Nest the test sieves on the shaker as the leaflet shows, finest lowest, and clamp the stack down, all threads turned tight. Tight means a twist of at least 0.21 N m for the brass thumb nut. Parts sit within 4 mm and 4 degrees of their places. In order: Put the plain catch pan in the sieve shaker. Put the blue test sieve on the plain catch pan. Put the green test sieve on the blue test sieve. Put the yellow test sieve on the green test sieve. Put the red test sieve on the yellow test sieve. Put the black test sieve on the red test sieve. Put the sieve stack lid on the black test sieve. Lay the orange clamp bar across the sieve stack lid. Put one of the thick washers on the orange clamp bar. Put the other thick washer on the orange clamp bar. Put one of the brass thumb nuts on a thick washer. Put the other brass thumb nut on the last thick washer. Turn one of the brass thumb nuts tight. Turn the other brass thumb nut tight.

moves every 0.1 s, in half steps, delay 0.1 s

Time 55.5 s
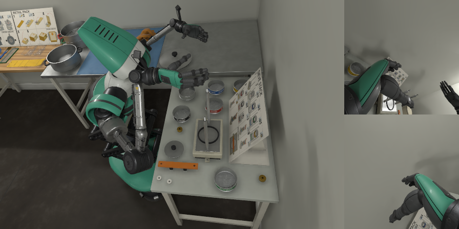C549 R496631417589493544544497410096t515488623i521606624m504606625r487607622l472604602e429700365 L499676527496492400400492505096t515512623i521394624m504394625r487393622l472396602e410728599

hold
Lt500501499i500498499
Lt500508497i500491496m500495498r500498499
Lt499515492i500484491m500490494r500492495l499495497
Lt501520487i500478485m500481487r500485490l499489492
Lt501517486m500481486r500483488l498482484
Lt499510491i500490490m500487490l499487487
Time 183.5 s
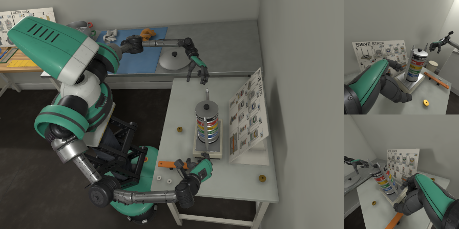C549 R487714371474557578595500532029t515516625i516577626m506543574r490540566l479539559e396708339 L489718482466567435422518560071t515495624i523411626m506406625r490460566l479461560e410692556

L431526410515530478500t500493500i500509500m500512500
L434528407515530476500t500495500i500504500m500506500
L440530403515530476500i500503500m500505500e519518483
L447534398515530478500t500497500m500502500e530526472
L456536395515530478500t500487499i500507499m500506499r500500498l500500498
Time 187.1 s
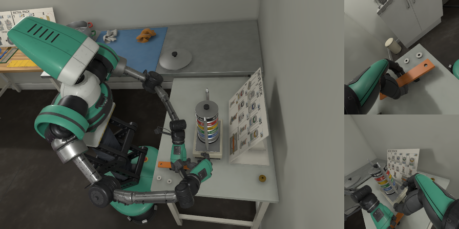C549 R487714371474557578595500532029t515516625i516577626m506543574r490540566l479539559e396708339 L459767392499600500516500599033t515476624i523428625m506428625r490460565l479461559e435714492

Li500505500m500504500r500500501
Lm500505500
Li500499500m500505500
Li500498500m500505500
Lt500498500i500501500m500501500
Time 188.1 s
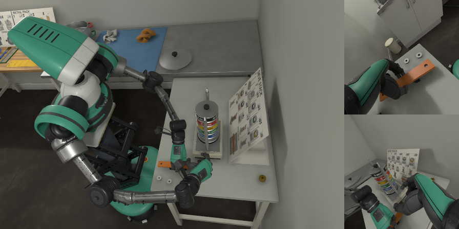C549 R487714371474557578595500532029t515516625i516577626m506543574r490540566l479539559e396708339 L459767392499600500516500599024t515474624i523435625m506435624r490460563l479460556e435714492

Lt503468488r500500497l501499498
Lr500500497l500500498
Li498517494m500516493l500500498
Lr500499497l500500498
L500496500
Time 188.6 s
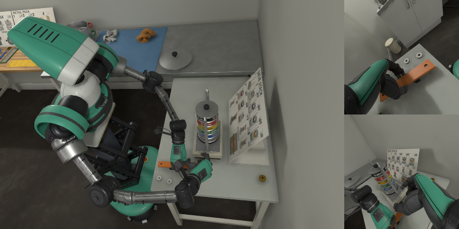C549 R487714371474557578595500532029t515516625i516577626m506543574r490540566l479539559e396708339 L459767392499600500516500599024t515475624i524436625m506436625r490460559l479460553e435714492

L500478500l500499498
L500456500r499499498
L499432502500492498500
L496420507500480500500
L491414514500462500500r500498499
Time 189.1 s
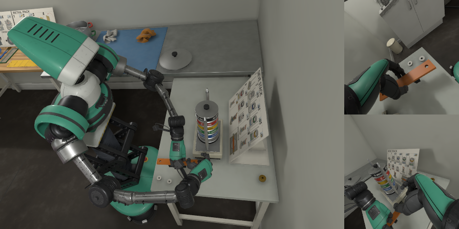C549 R487715371474557578595500532029t515516625i516577626m506543574r490540566l479539559e396708339 L459756392500600500510500599024t515475624i524436625m506436625r490458556l478459551e438711495

L491416521500446500500
L489420523500438500500
L489424523500436502500e505488521
L492420527500436502500
L496414534502438500500
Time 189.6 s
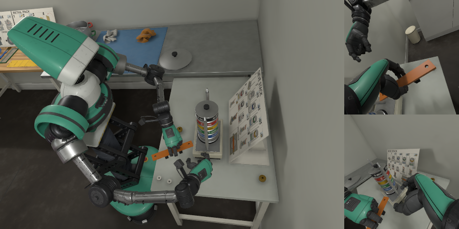C549 R487714371474557578595500532029t515516625i516577626m506543574r490540566l479539559e396708339 L457736398500600499460500592024t515475624i524436625m506436625r490457556l478459551e439708502

L504404542502444500500
L512396549502452500500
L525396554502470500500
L536400557502484501500
L551408558502490501500
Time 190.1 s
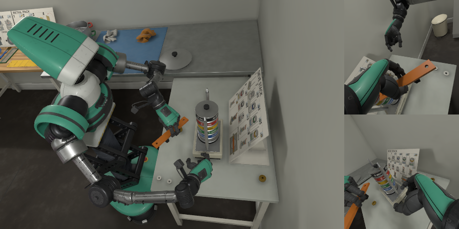C549 R487714371474557578595500532029t515516625i516577626m506543574r490540566l479539559e396708339 L462711410501600500431501573024t515475624i524436625m506436625r490457556l478459551e443701504

L563414555500486502500
L578426549500476500500
L591436544500466500500
L601446535502456500500
L606454530502450500500
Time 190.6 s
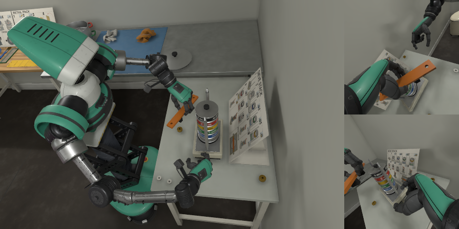C549 R487714371474557578595500532029t515516625i516577626m506543574r490540566l479539559e396708339 L482694422500600500416500555024t515475624i524436625m506436625r490457556l478459551e447691505

L605460528500448500500e519452477
L599466526500450498500
L584480523501458498500
L563498516501468498500
L537512510500482498500t504467487i497517494
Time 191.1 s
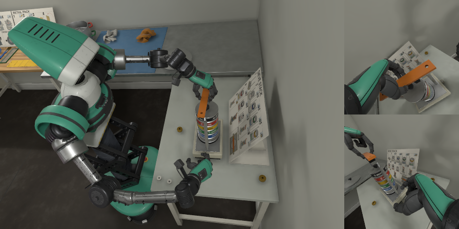C549 R487714371474557578595500532029t515516625i516577626m506543574r490540566l479539559e396708339 L505688427499600501402499519024t515475624i524436625m506436625r490457556l478459551e450682499

L515516503500492498500
L502514501
L500508500
hold
hold
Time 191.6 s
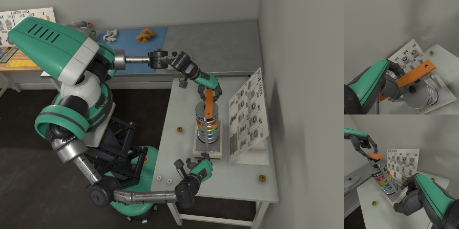C549 R487714371474557578595500532029t515516625i516577626m506543574r490540566l479539559e396708339 L507691428500600501401500516024t515474624i523436625m506436625r490457556l478459551e450683499

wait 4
L490502502
L481506507498502500500
L478510509
L482508511498502500500
L489504505
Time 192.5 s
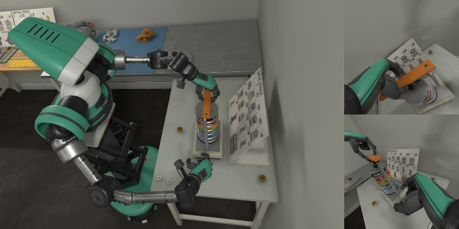C549 R487714371474557578595500532029t515516625i516577626m506543574r490540566l479539559e396708339 L504692429500600500401500517024t515474624i523436625m506436625r490457556l478459551e449686502

L494500501
hold
hold
hold
L500502500499500502500
L500506500
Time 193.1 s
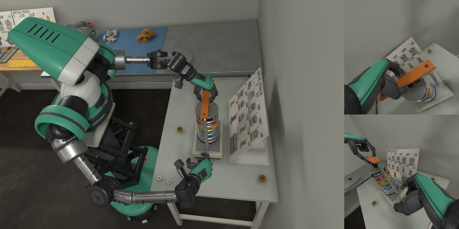C549 R487714371474557578595500532029t515516625i516577626m506543574r490540566l479539559e396708339 L503693429499600499401500517024t515474624i523436625m506436625r490457556l478459551e449686502

L500508500
L500504502
L500504500
L500504500
L498506500
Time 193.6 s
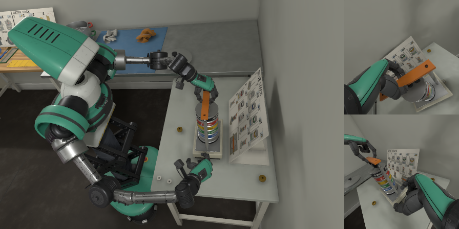C549 R487714371474557578595500532029t515516625i516577626m506543574r490540566l479539559e396708339 L503695429499600499401499517024t515474624i523436625m506436625r490457556l478459551e449687502

L498508500
L498508500
L500508500
L500508500
L500508500
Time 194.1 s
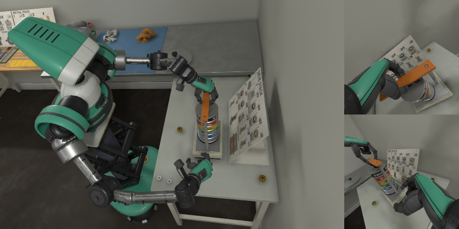C549 R487714371474557578595500532029t515516625i516577626m506543574r490540566l479539559e396708339 L503698429499600499401499517024t515474624i523436625m506436625r490457556l478459551e448688503

L498508500
L498508500
L498510500
L500508500
L500508500
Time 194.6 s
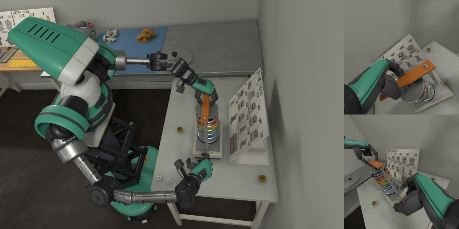C549 R487715371474557578595500532029t515516625i516577626m506543574r490540566l479539559e396708339 L503700429499600499401499517024t515474624i523436625m506436625r490457556l478459551e448690504

L500508500
hold
L500498500
L500498500
hold
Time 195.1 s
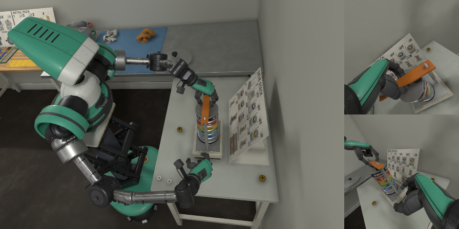C549 R487715371474557578595500532029t515516625i516577626m506543574r490540566l479539559e396708339 L503701429499600499401499517024t515474624i523436625m506436625r490457556l478459551e448690504

L498498500
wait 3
Rt500497500i499505500
Rt500488501i499514501
Rt500479500i500523499
Rt500477499i500522498
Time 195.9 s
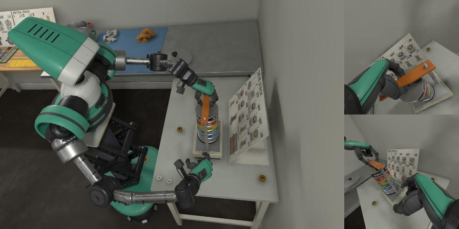C549 R487714371474557578595500532047t515506625i515591626m506543574r490540566l479539559e396708339 L503701429499600499401499517024t515474624i523436625m506436625r490457556l478459551e448690504

Rt500482497i500515497
hold
Rt500496499
hold
hold
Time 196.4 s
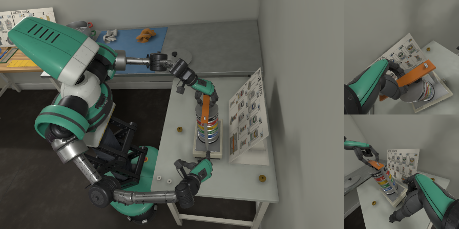C549 R487714371474557578595500532072t515487623i515604624m506543574r490540566l479539559e396708339 L503701429499600499401499517024t515474624i523436625m506436625r490457556l478459551e448690504

hold
R488512501493498498500t500503501i500497501 Lt503475492i498514496m499511496
R474530502484498494500t500508501i500492501 Lt501491498i499505499m500504499
R456552504474496488500t500511501i500488501 L498496500t500501500i500499500m500499500
R444568505465494484500t500511501i500490500 L498496500t500501500i500499500
R434578508461492483500t500510498 L498494500t500501500i500498500m500498500
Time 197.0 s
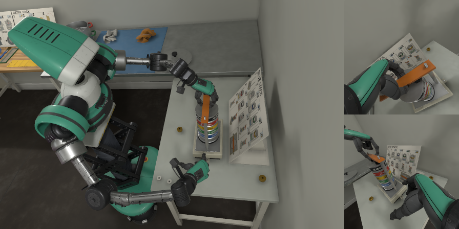C549 R481722371476568569594499534056t515497624i515593627m506543574r490540566l479539559e387712336 L503701429499600499401499517027t515477624i523434626m506434625r490457556l478459551e448690504

R430582509458492481500t500511492i500493490 L500492500t500501500i500498500m500498500
R430582509458492481500t500512485i500489484 L500480500t500504500i500494500m500494500r500501501l500501501
R430584509458492481500t501510484i501490483 L499464502t500510500i500489500m500489500r500501502l501502503
R430584509459492483500t501510489i502491490 L493448514496502499500t500510500i500489500m500488500r500502506l500502505
R430586509461492483500t500504497i500500501 L485444532488504501500t500506500i500492500r500501504l500501503
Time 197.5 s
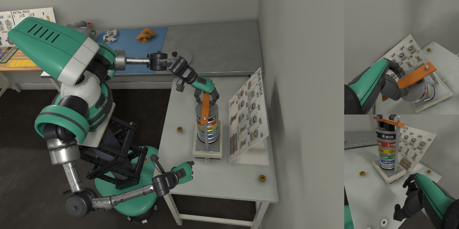C549 R464744372485591538592498540031t516514609i516578609m506543574r490540566l479539559e366714330 L503695429499600498401499517043t515483624i523425626m506425625r490458557l479460553e449687503

R432582508461492483500t500510497i501493498m500500498r500500498l500501499 L473456566478510503500r500501507l500500502
R436576509463494482500t500502499i500498498m500500501r500500501l500500501 L463474593470514505500r500501505l501500502
R447564509468494485500t501508498i502490495m500500499r500500499l500500499 L459490613465516506500
R459552508475496490500t500498500i500501500m500500501r500500501l500500501 L460502617461516509500
R472534503484496494500t500501500i500497500r500500499l500500499 L466524615461518509500r500500501l500500502
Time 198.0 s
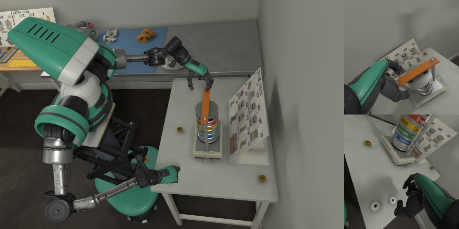C549 R450763373497600507589499545018t516524606i517570606m506543573r490540565l479539559e350712328 L495688448494597476404501527052t515487624i523420626m506420625r490460565l479461557e439696526

R482522502490498494500t500497501i499504502r500500501l500500501 L475546609463518507500
R492510500493498498500 L486568598465516506500l500500502
R496506501 L496584585468514506500
L504596577471512507500
L509600572473512507500
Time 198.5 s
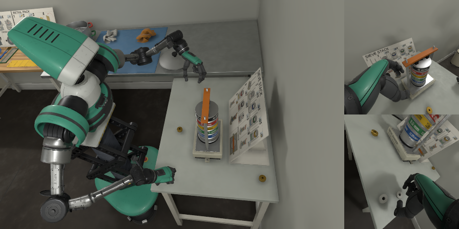C549 R446768373500600500588500547022t516521607i516573608m506543574r490540566l478539560e348711328 L491702472484585450408506539052t515487624i523420626m506420625r490460566l479461559e414709544

L515600570471512507500
L518598568468514506500
L524594564468514506500
L526584557470514505500
L524560541476512504500
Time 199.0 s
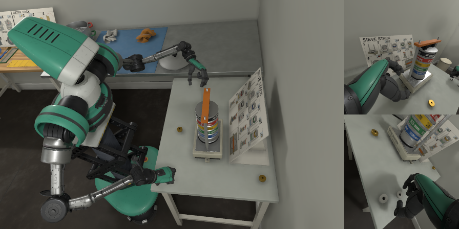C549 R446768373500600500588500547022t516521607i516573608m506543574r490540566l478539560e348711328 L495725488473568432412512547052t515487624i523420626m506420625r490460566l479461559e408718539

L516538525484508502500
L507518511
hold
hold
hold
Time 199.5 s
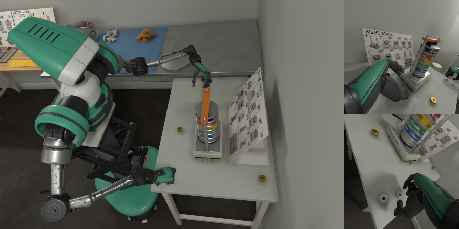C549 R446768373500600500588500547022t516521607i516573608m506543574r490540566l478539560e348711328 L498732492468560427414515549052t515487624i523420626m506420625r490460566l479461559e411719537

hold
R510512498500502498500
R518524496
R518530496
R509524496
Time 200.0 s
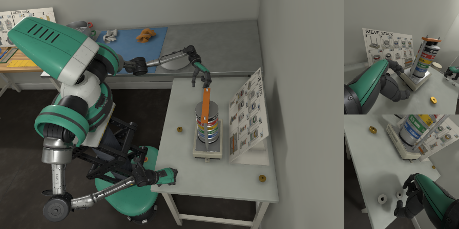C549 R449772372500600500589500546022t516521607i516573608m506543574r490540566l478539560e350714330 L498732492468560427414515549052t515487624i523420626m506420625r490460566l479461559e411718537

R503514497
R500504500
hold
R498500500
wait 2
R500502500
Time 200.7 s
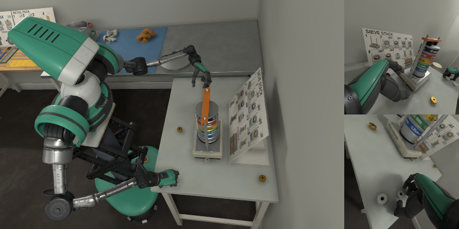C549 R449774372500600500589500546022t516521607i516573608m506543574r490540566l478539560e350715330 L498732492468560427414515549052t515487624i523420626m506420625r490460566l479461559e411718537

R500506500
R500506500
R500506500
R500504500
R500506500
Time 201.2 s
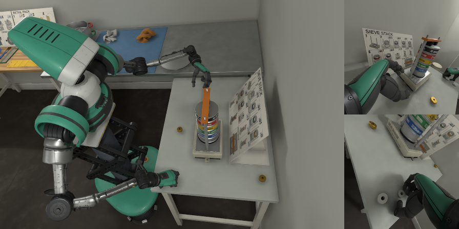C549 R449775372500600500589500546022t516521607i516573608m506543574r490540566l478539560e350715331 L498732492468560427414515549052t515487624i523420626m506420625r490460566l479461559e411718537

R500504500
R500506500
R500506500
R500500500
hold
hold
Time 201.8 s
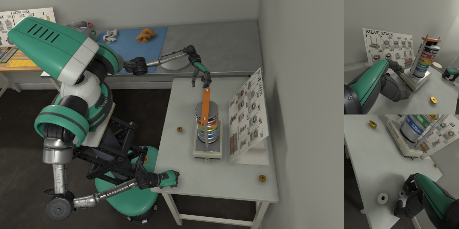C549 R449776372501600500589500546022t516521607i517573607m506543574r490540566l478539560e350715331 L498732492468560427414515549052t515487624i523420626m506420625r490460566l479461559e411719537

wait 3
Rt500502500i500499501
Rt501505500i501495500
R498500500
Ri501495500
Rt500502500i500495500
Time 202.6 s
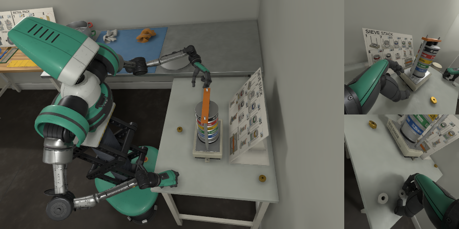C549 R449776372500600500589500546015t517526607i518568607m506543574r490540566l478539560e350715331 L498732492468560427414515549052t515487624i523420626m506420625r490460566l479461559e411718537

hold
Rt500502500i500495500
Rt500503500i500495500
Rt500503500
Rt500500499i500499499
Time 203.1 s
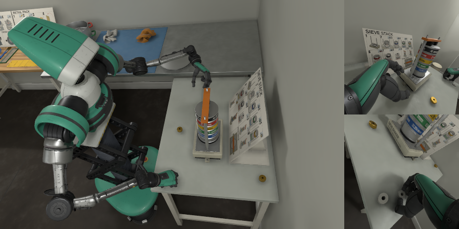C549 R449775372500600500589500546010t517528607i518563608m506543574r490540566l478539560e350715331 L498732492468560427414515549052t515487624i523420626m506420625r490460566l479461559e411718537

R500502500t501502498i501497498m500500498r500500498l501500498
Rt501504498i501496498m500500497r500500497
R500502500t501505498i501495498l501501497
R500502500m500500497r500500497l501500497
Rm500500497r500500497
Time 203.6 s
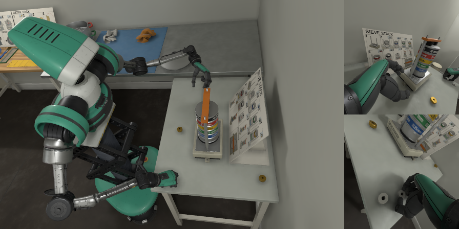C549 R449776372501600500589500546009t518529606i518563607m506543570r490540563l479539557e350715331 L498732492468560427414515549052t515487624i523420626m506420625r490460566l479461559e411718537

Rm500500497r500500497l500500498
Rm501500497r500500497l500500498
hold
Rm500500497r500501497l500501498
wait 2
R500490500i501494498m500501498r499501498l500501498
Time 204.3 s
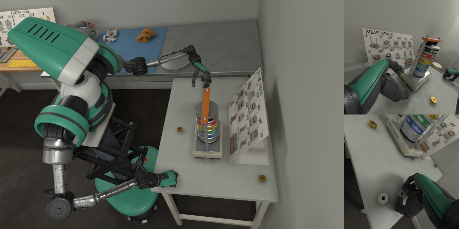C549 R449776372501600500589500546009t518530606i518563607m506543565r490541558l479540553e350715331 L498732492468560427414515549052t515487624i523420626m506420625r490460566l479461559e411718537

R500480500
R502472500
R502470501m500501499r500502499l500501499
R505466503
R510460506500502500500
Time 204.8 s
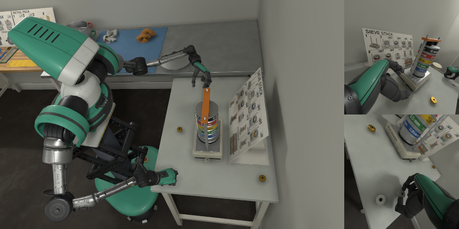C549 R450769372501600500589500546010t518530606i518563608m506545563r490543556l478542551e351714329 L498732492468560427414515549052t515487624i523420626m506420625r490460566l479461559e411718537

R521442511500506502500
R535422518500508500500
R545406524500510500500
R550400527500510500500
R552396529500510500500
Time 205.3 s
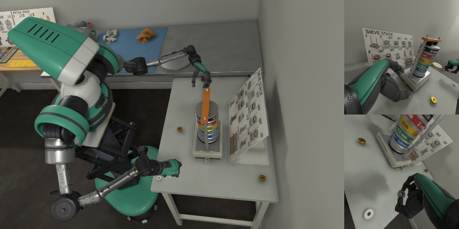C549 R458750377500600500592500540010t518530606i518563608m506545562r490543556l478542550e361715331 L498732492468560427414515549052t515487624i523420626m506420625r490460566l479461559e411718537

R552396529500512500500
R553398531500512500500
R554398534500514500500
R556402538500516500500
R560404543500516500500
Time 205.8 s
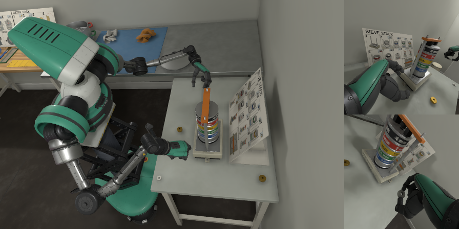C549 R472725385500600500596500529010t518530606i518563608m506545562r490543556l478542550e385715337 L498732492468560427414515549052t515487624i523420626m506420625r490460566l479461559e411718537

R563408547500518500500
R562412551500520500500
R562414553500522500500
R564414553500522498500
R564416553500522498500
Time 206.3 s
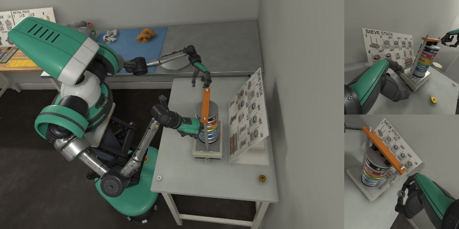C549 R488702397499600500599501512010t518530606i518563608m506545562r490543556l478542550e411705351 L498732492468560427414515549052t515487624i523420626m506420625r490460566l479461559e411718537

R559424550500520498500
R551442543500518498500
R541466535500514498500e535452535
R524492521500508500500e515470511
R510510506500504500500e502488493
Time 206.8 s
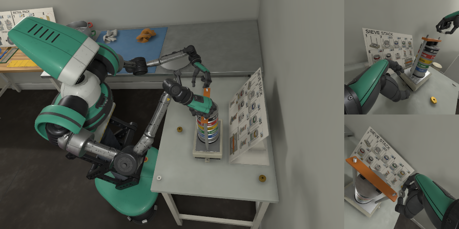C549 R500690407499600500600501498010t518530606i518563608m506545562r490543556l478542550e423691362 L498732493468560427414515549052t515487624i523420626m506420625r490460566l479461559e411718537

R500514500
R500508498
hold
hold
hold
hold
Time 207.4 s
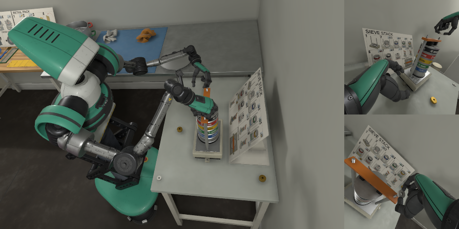C549 R500692407499600500600501498010t518530606i518563608m506545562r490543556l478542550e422692361 L498732492468560427414515549052t515487624i523420626m506420625r490460566l479461559e411719537

hold
R498502500
R499506502
R499510502
R499512502
R498512500
R500512500
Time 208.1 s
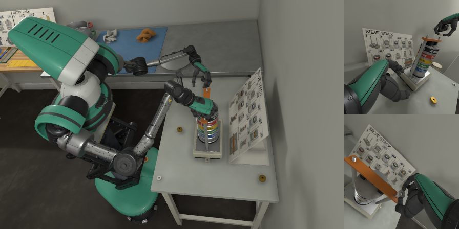C549 R500695407499600500600501498010t518530606i518563608m506545562r490543556l478542550e422693361 L498732492468560427414515549052t515487624i523420626m506420625r490460566l479461559e411719537

R500510500
R500508500
R500506500
R500506500
R498506500
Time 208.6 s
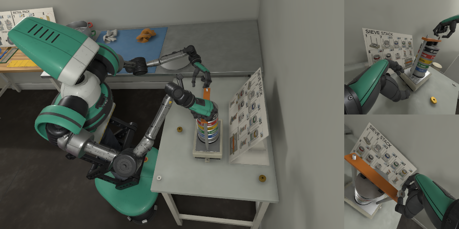C549 R500697407499600500600501498010t518530606i518563608m506545562r490543556l478542550e421694360 L498732492468560427414515549052t515487624i523420626m506420625r490460566l479461559e411719537

R498506500
R500506500
R500504500
R500506500
R500508500
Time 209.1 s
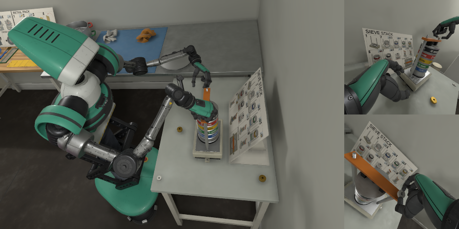C549 R500698407499600500600501498010t518530606i518563608m506545562r490543556l478542550e421695360 L498732492468560427414515549052t515487624i523420626m506420625r490460566l479461559e411719537

R500510500
R498508500
R498510500
R500510500
R500508500
